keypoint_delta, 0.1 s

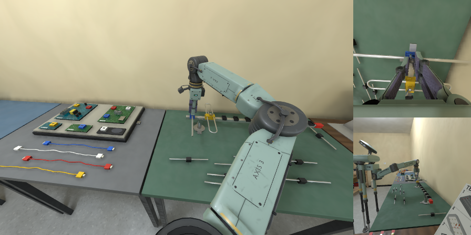R 92 374 547, 0 100 0, 4 0 100, 12. Base. Camera 500, 0 61 79, 100 0 0

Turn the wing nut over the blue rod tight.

R500500500492500514508500486 B500500500
